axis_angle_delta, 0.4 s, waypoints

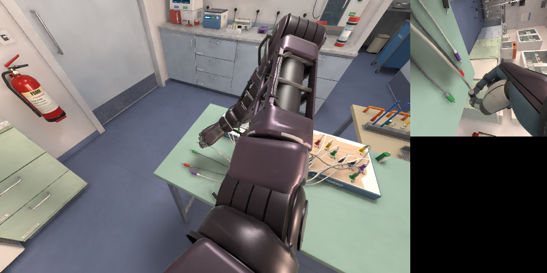R 325 -396 931, 64 4 -77, 5 100 9, 0, tips 12 31 103, 16 48 104, 6 38 53, -8 36 47, -18 35 43. Base. Head -56 48. Camera 93 -70 1412, 37 -56 -74, -83 -55 0

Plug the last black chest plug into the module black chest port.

position: -0.9 -4.3 4.1; rotation: 0.44 0.41 -0.80 29.4; gripper: 0.0; thumb: 0.4 1.9 -0.7; index: 0.0 -1.8 -0.8; middle: 0.0 0.0 0.0; ring: 0.0 0.0 0.0; little: 0.0 0.1 0.0
base: 0.0 0.0 0.0
